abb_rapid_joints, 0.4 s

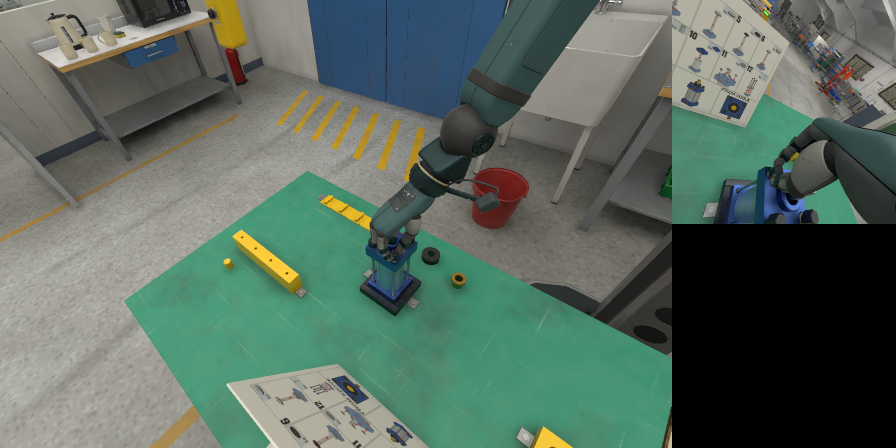R joints -58 69 83 -9 0, 384 556 182, 0 0 -100, 52 85 0, 1, tips 12 35 124, 19 57 126, 7 44 71. Torso joints 937. Base. Camera 184 859 645, 52 -46 -72, -74 -67 -11
MoveAbsJ [-58.4,69.1,83.0,-9.1,-0.1], vmax, fine, tool0;
g_MoveTo 0.6;
Set_thumb [12.0,35.1,124.2];
Set_index [18.8,57.4,126.0];
Set_middle [6.7,44.0,70.6];
Set_torso [937.0];
Set_base [0.0,0.0,0.0];

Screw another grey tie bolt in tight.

g_MoveTo 6.5;
Set_thumb [16.3,29.9,124.0];
Set_index [15.2,62.0,125.8];
Set_middle [6.7,44.0,69.7];
Set_base [-0.1,0.0,0.0];
